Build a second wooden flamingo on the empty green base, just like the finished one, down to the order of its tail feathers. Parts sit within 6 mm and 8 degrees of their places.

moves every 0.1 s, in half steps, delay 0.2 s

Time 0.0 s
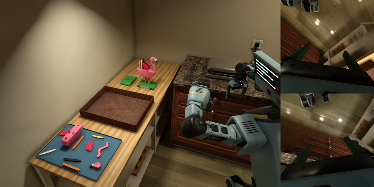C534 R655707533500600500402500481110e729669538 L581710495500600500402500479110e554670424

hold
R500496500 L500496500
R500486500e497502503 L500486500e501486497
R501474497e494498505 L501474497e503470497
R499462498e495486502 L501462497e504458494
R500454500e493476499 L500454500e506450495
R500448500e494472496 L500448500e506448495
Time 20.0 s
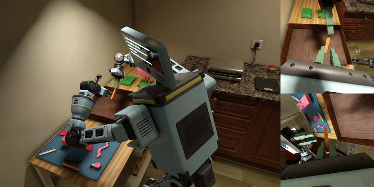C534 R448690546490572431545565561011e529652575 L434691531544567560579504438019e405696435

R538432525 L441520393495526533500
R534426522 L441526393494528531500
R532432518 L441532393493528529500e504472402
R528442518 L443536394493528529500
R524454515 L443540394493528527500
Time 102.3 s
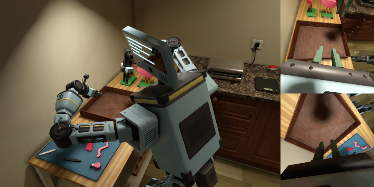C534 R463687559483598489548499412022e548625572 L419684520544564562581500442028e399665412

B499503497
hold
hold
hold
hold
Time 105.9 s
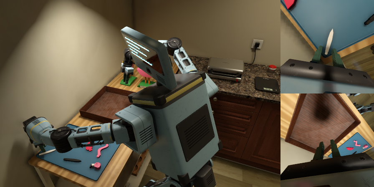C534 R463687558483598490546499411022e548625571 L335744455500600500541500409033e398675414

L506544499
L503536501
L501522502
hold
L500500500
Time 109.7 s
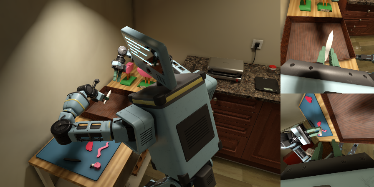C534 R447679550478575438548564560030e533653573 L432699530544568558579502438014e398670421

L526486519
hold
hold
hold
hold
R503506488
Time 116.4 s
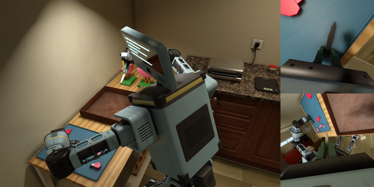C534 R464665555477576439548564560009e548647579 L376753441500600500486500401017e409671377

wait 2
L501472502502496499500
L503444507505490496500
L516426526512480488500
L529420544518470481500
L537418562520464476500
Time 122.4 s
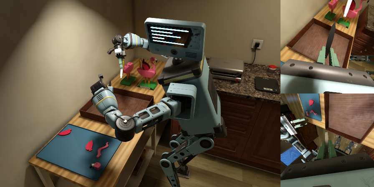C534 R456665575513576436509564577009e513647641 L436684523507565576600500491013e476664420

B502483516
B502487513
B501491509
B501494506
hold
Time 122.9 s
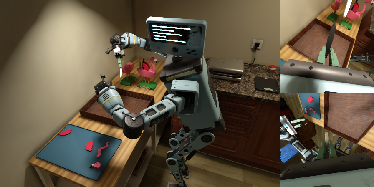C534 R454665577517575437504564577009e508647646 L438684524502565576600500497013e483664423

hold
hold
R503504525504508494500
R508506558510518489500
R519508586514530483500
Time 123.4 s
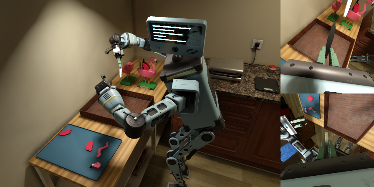C534 R454665577518576437504563577009e509647647 L438684524502565576600500498013e483664423

R529506599517538479500
R534504605521542478500
R539502605521544478500
R539504605520546476500
R536502604518548477500e565486543
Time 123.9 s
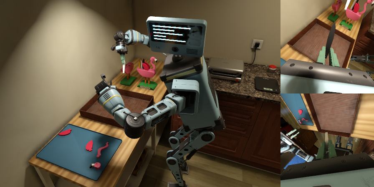C534 R460667601512582444540547579009e522645661 L438684524502564576600500498013e484664423

R529502603519550478500
R525502603520552480500
R516504603520554480500
R507504604518556481500
R496506603517558484500
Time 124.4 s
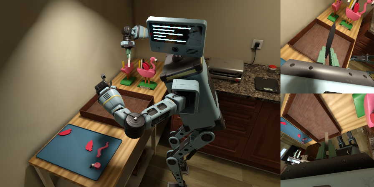C534 R469668629506589455580523556009e537643671 L438684524502565576600500498013e483664423

R488510600517558484500
R477512596518560485500
R469516591516562486500
R460524582515564489500
R457534570514564492500
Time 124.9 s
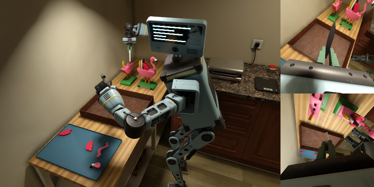C534 R465670656499595468600504507009e538642671 L438684524502565576600500498013e483664423

R461546544513558494500e483500492
R468552517511548495500
R477552493505528498500
R485550482
R492532488
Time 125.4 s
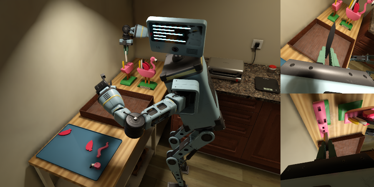C534 R456680669493598480591499459009e535642669 L438684524502565576600500498013e484664423

hold
hold
hold
hold
R497506499
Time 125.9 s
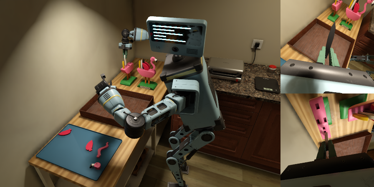C534 R455687667492598481590499456009e534645670 L438684524502565576600500498013e484664423

R495512498503500501500
R492518497
R490520498502498499500
R490516498502498499500
R493514499
R497518499
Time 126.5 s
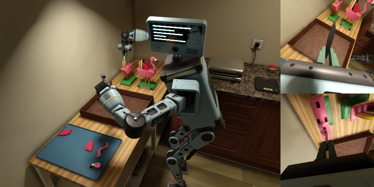C534 R453690666492598482590499456009e533646669 L438684524502565576600500498013e484664423

R500522500
R500516500
hold
hold
hold
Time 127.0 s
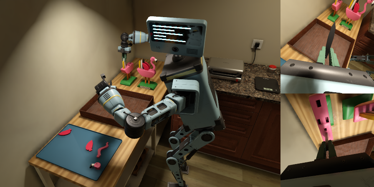C534 R452695666492598483590499456009e532648669 L438684524502565576600500498013e484664423

R499502498
R499506498
R498510496
R498508496
R499506498
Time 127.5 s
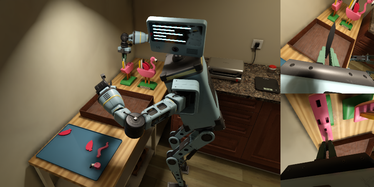C534 R452695666492598483590500456009e532648669 L438684524502565576600500498013e484664423

hold
hold
R500502500500500500513
hold
hold
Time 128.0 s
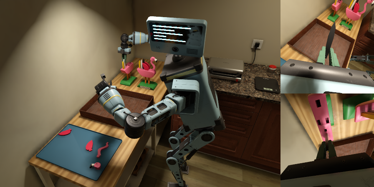C534 R452696665492598483590500456014e532648669 L438684524502565576600500498013e484664423

hold
R500494500 L501500502
R500472500 L505506511
R499448498498498501500 L510514522
R499434492496488502500 L514522535
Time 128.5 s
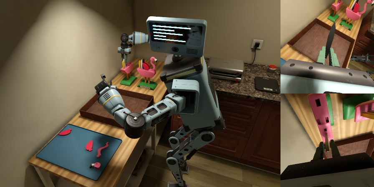C534 R452696665492598483590499456022e532648669 L438684524501565576600500498013e483664423

R500434480496474502500 L519528546
R495438456493456503500 L522532554
R493446431489444505500 L522534554
R491456412488440508500 L520532550502498499500
R491466403486442508500 L517526543
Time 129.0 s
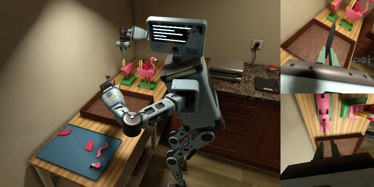C534 R451679659495597476598500480022e529643666 L443691536502565576600500498013e480666428

R491472397487444510500e473486475 L513518534
R490478395485446511500 L509512525
R491482392485446511500 L506508513
R491490392484448514500
R490492390485450516500
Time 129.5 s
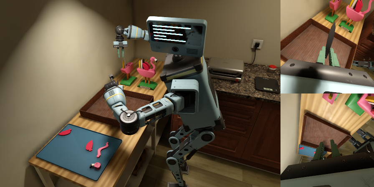C534 R449670632502593464594510531022e522640659 L446697546501564577600500499013e476669433

R490492390483450516500
R491496388481450517500
R491500388481452517500
R492506390481452517500
R493508391480452520500
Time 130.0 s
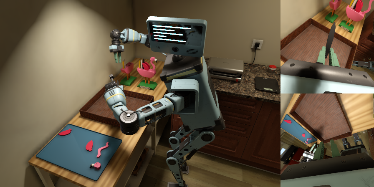C534 R447669602509588452567530568022e513642651 L446697546501564577600500499013e476669434

R495514392479454522500
R498518393478454523500
R499524402478456523500
R502530411479460522500
R505536434484470518500e485526481
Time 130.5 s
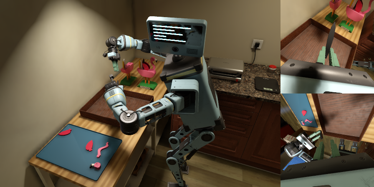C534 R446672573516580442525554581022e503648639 L446697546501564577600500499013e476669434

R506534455490482511500 Le500492500
R504520480494492507500
R502506495
R501502502500500500500
R500500500
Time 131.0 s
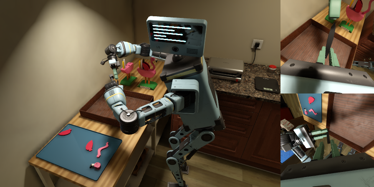C534 R447679560518575437502564577022e500655634 L446697546501564577600500499013e476668433

hold
R500500500
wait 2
R501516493500502500508
R504534485498504501500
R505540478
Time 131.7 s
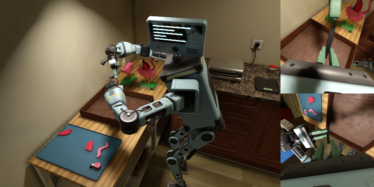C534 R447680559518575437502564577030e500655634 L446697546501564577600500499013e476668433

R506534475
R505518482
R501506493
R500500500
hold
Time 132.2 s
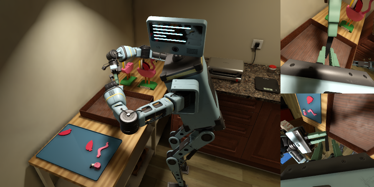C534 R448687555517575436503564576030e500659634 L446697546501564577600500499013e476668433

R500500500500500500470
hold
hold
hold
hold
hold
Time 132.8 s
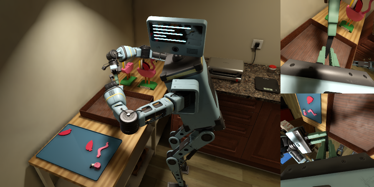C534 R449687555517575436503564576009e500659634 L446697546501564577600500499013e476668433

hold
hold
L500500500500500500514
hold
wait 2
R499508513501504497500 L499494494
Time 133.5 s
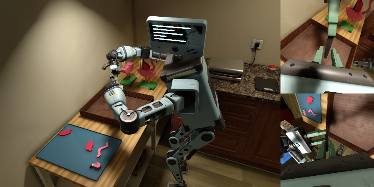C534 R448687555517575436503564577009e500659634 L446697546501564577600500499027e476668433

R500520533506510493500 L499486483
R502518558511522486500 L498476472
R504502582519536478500 L497472464
R505484599522544475500 L491470456
R507472602522544475500 L481468447
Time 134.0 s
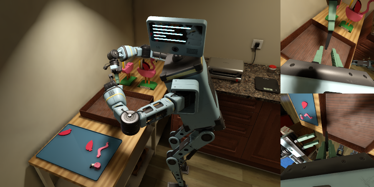C534 R449690567515579440522557579009e503658641 L446693540501564577600500499027e479667430

R507462602521544478500 L474470443
R507456602519544478500 L474474448
R509454603517544479500 L478480457
R507452604518546481500 L483484468498500501500
R507452604519546483500 L491488480
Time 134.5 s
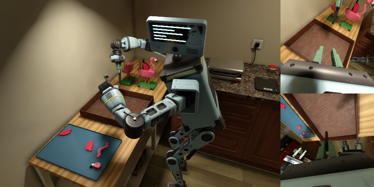C534 R450681591510585449560536571009e511650651 L441686527501564577600500499027e483665424

R509452603517544484500
R508454606515546484500
R507456604515546484500
R507458604516548486500
R507460604514548487500
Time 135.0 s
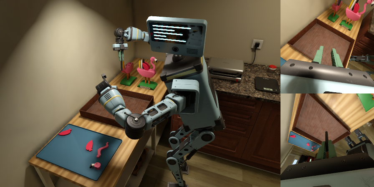C534 R452668620504591460589515542009e520641658 L439684524501564576600500499027e484665422

R510462605513550490500e522468505
R510466605515550489500
R508470606514552492500 L500500500
R508476606514554492500
R507490604512554492500
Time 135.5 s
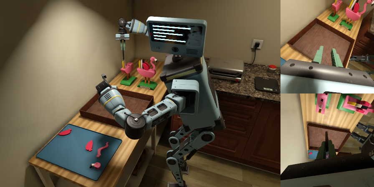C534 R454658648498596471600502499009e526634660 L439684524501565576600500499027e484665422

R505506599511552495500
R502530573509540496500
R499556536
R494572507
R494572496501500502500
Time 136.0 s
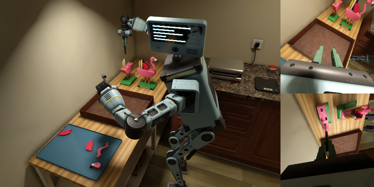C534 R455660672493598482590499457009e528632660 L439684524501565576600500499027e484665422

R495570494
R497568493
R497564493
R498558495
R498544496
